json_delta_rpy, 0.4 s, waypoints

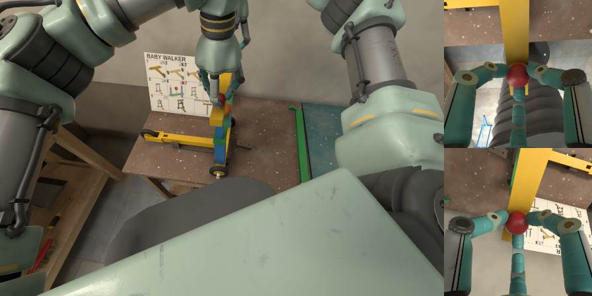R 582 -246 444, 0 0 -100, 72 69 0, 26, tips 0 -23 146, 17 11 145, -18 10 146. L 399 -142 444, 0 0 -100, -5 -100 0, 26, tips 0 21 146, 17 -12 146, -19 -9 146. Base. Camera 91 -27 742, 48 -19 -86, -37 -93 0

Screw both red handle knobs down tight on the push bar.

{"right": {"position": {"x": -1.0, "y": 0.3, "z": -0.1}, "rotation": {"roll": 0.1, "pitch": 0.1, "yaw": -2.9}, "grip": 0.20, "thumb": {"thumb_x": 0.0, "thumb_y": -1.3, "thumb_z": -0.5}, "index": {"index_x": 2.0, "index_y": 0.5, "index_z": 0.0}, "middle": {"middle_x": -2.3, "middle_y": -0.6, "middle_z": 0.0}}, "left": {"position": {"x": -0.1, "y": 0.1, "z": 0.3}, "rotation": {"roll": -0.1, "pitch": 0.0, "yaw": -3.1}, "grip": 0.20, "thumb": {"thumb_x": 0.0, "thumb_y": 1.7, "thumb_z": 0.2}, "index": {"index_x": 2.1, "index_y": 0.0, "index_z": 0.0}, "middle": {"middle_x": -1.1, "middle_y": -1.1, "middle_z": 0.1}}, "base": {"forward": -0.1, "left": 0.0, "turn_left": 0.0}}
